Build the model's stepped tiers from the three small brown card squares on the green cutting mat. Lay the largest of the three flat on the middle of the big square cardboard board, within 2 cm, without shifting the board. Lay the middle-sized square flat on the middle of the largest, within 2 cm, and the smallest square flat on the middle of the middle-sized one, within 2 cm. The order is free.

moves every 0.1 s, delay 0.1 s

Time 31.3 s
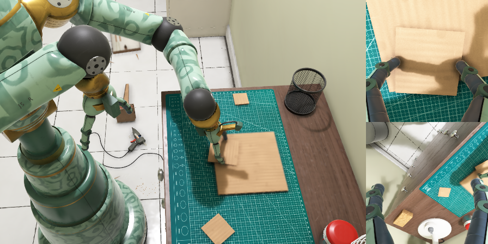C555 R469624336500600500567500575083t500450596i500549597e414592306 L525685362537593494483500401055t500535597i500469597e490651425

L499490500t500494500
L498488500
L498486500
L499486500
L499491500
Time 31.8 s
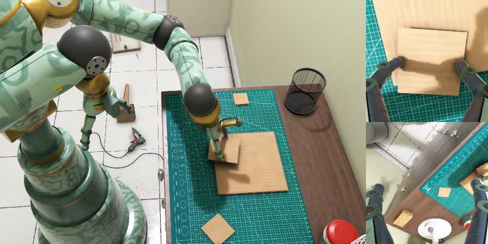C555 R469624336500600500567500575083t500450596i500549597e414592306 L525680362537593494483500401054t500535597i500470597e491649425

hold
hold
hold
L506496496500497499500
L514493492500494499500
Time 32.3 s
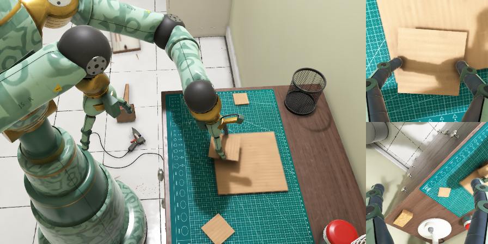C555 R469624336500600500567500575083t500450596i500549597e414592306 L525678362537593494484500401054t500535597i500470597e491648425

L523497488500492500500
L528503486500492500500
L522510489500492500500
L513514493500492500500
L505514497500492499500
